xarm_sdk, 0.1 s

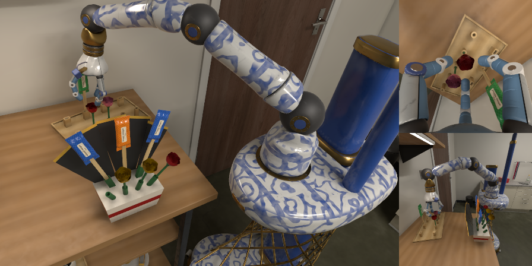R 484 -466 159, 13 4 -99, 30 -95 0, 50, tips 0 -33 146, 29 17 146, -29 16 146. Base. Camera 663 442 762, -44 -65 -62, -87 47 12
arm.set_servo_cartesian([483.6, -465.8, 158.6, -179.7, -7.7, 17.3])
arm.set_gripper_position(301)
arm.move_thumb(0.0, -33.3, 146.2)
arm.move_index(28.8, 16.6, 146.2)
arm.move_middle(-28.6, 16.3, 146.3)
base.move(0.0, 0.0, 0.0)

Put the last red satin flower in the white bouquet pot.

arm.set_servo_cartesian([483.9, -466.8, 155.0, -180.0, -7.7, 17.3])
arm.set_gripper_position(300)
arm.move_thumb(0.0, -32.5, 146.2)
arm.move_index(28.1, 15.9, 146.2)
arm.move_middle(-28.0, 16.6, 146.3)
base.move(0.2, 0.1, 0.0)
